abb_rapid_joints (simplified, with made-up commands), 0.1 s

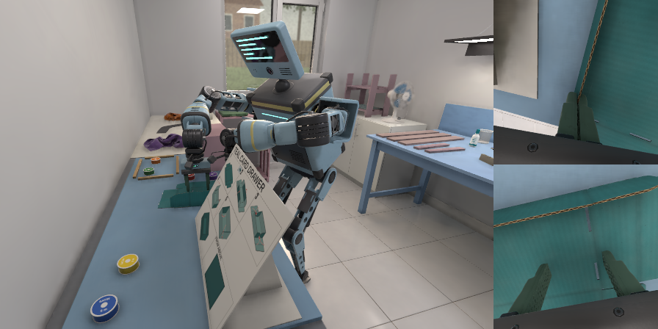R joints 133 -2 -125 61 -58 68 -8, 588 -2 49, -2 0 -100, 87 -49 -1, 68. L joints 127 26 -106 104 83 -87 49, 501 132 58, 13 22 -97, -48 -84 -26, 0. Torso joints 370. Base. Camera 978 799 509, -58 -72 -38, -78 63 1
T_ROB_R: MoveAbsJ [133.0,-2.1,-125.0,61.3,-58.4,68.3,-8.2], v10, fine, tool0;
T_ROB_R: g_MoveTo 68.3;
T_ROB_L: MoveAbsJ [126.6,25.8,-105.7,104.4,83.2,-87.4,48.7], v10, fine, tool0;
T_ROB_L: g_MoveTo 0.5;
Set_torso [370.3];
Set_base [0.0,0.0,0.0];

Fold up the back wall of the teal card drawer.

T_ROB_R: MoveAbsJ [131.7,-3.0,-125.1,58.8,-58.5,68.5,-8.8], v100, fine, tool0;
T_ROB_R: g_MoveTo 76.3;
T_ROB_L: MoveAbsJ [125.9,26.2,-106.2,104.6,82.4,-86.4,48.9], v80, fine, tool0;
T_ROB_L: g_MoveTo 0.0;
